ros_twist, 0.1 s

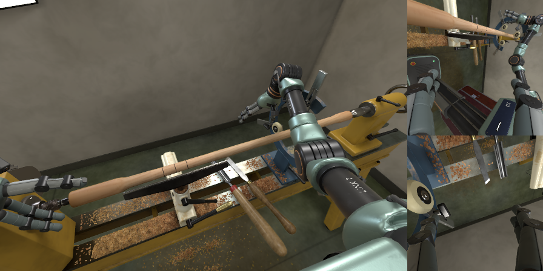R 657 -428 1118, 19 16 -97, 15 97 19, 126, tips 0 -75 146, 12 74 147, -12 74 147. L 365 189 1298, -3 -77 -63, 1 -63 77, 126, tips 0 75 145, 12 -74 147, -12 -74 147. Base. Head -17 46. Camera 131 -24 1659, 66 -20 -72, -29 -96 0

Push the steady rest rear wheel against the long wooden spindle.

right_twist: {linear: {x: -0.037, y: -0.010, z: -0.069}, angular: {x: -0.09, y: 0.20, z: 0.05}}
right_gripper: {position: 0.126}
right_thumb: {thumb_x: 0.000, thumb_y: 0.000, thumb_z: 0.000}
right_index: {index_x: 0.000, index_y: 0.000, index_z: 0.000}
right_middle: {middle_x: 0.000, middle_y: 0.000, middle_z: 0.000}
left_twist: {linear: {x: 0.000, y: 0.000, z: 0.000}, angular: {x: 0.00, y: 0.00, z: 0.00}}
left_gripper: {position: 0.126}
left_thumb: {thumb_x: 0.000, thumb_y: 0.000, thumb_z: 0.000}
left_index: {index_x: 0.000, index_y: 0.000, index_z: 0.000}
left_middle: {middle_x: 0.000, middle_y: 0.000, middle_z: 0.000}
cmd_vel: {linear: {x: 0.000, y: 0.000}, angular: {z: 0.00}}
head: {pan: 0.00, tilt: 0.00}
